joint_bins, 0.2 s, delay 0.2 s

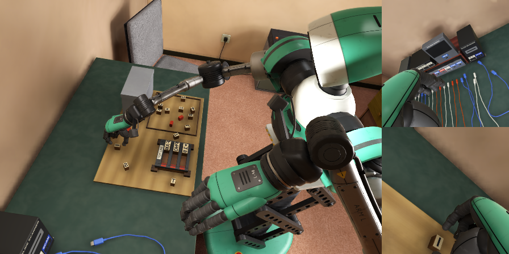R joints 58 30 -55 78 27 -72 53, 637 -177 53, -1 0 -100, 97 -23 -1, 22, tips 15 21 124, 15 72 125, 7 44 74, -10 40 66, -21 39 60. L joints 104 68 -53 109 84 -104 37, 438 301 449, 0 0 -100, -100 0 0, 96, tips 15 12 123, 21 -106 124, 4 -106 125, -13 -107 122, -28 -104 102. Torso joints 282. Base. Camera 583 499 902, -21 -64 -74, -98 18 12

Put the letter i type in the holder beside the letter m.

128 128 128 128 128 128 128 58 128 128 128 128 128 128 128 128 128 128 128 128 128 128 128 128 128 128 128 128 128 128 255 128 128 128 128 128 128 128 128 128 128 128 128 128 128 128 128 128 128 128
